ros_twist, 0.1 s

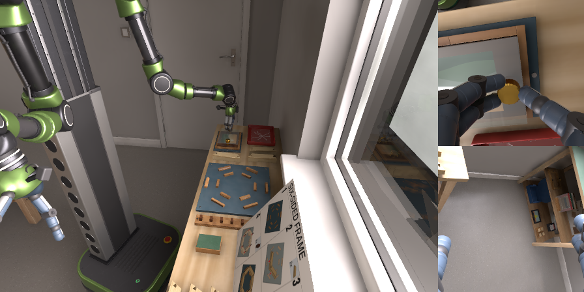R 346 -473 317, 53 -50 -68, 8 -77 63, 126, tips 0 -75 146, 12 74 147, -12 74 147. L 356 577 57, -1 -3 -100, -5 100 -3, 15, tips 0 16 144, 12 -14 145, -12 -17 146. Base. Camera 806 -596 722, -34 77 -53, 91 41 0

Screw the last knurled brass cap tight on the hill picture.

right_twist: {linear: {x: 0.000, y: 0.000, z: 0.000}, angular: {x: 0.00, y: 0.00, z: 0.00}}
right_gripper: {position: 0.126}
right_thumb: {thumb_x: 0.000, thumb_y: 0.000, thumb_z: 0.000}
right_index: {index_x: 0.000, index_y: 0.000, index_z: 0.000}
right_middle: {middle_x: 0.000, middle_y: 0.000, middle_z: 0.000}
left_twist: {linear: {x: 0.004, y: 0.000, z: 0.000}, angular: {x: 0.02, y: 0.00, z: -1.04}}
left_gripper: {position: 0.000}
left_thumb: {thumb_x: 0.000, thumb_y: 0.000, thumb_z: 0.000}
left_index: {index_x: 0.000, index_y: 0.000, index_z: 0.000}
left_middle: {middle_x: 0.000, middle_y: 0.000, middle_z: 0.000}
cmd_vel: {linear: {x: 0.000, y: 0.000}, angular: {z: 0.00}}
